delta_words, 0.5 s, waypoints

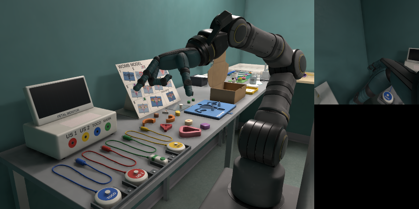R 10 103 437, -22 62 -75, -97 -3 26, 60, tips 13 -11 103, 13 88 104, 5 37 63. Base. Camera 431, 0 29 96, 100 0 0

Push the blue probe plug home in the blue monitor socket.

R left 30 down 30 away 30 tipaway 1 cw 11 tipright 2 close 1t500500500i501501500m500500499 B500500500
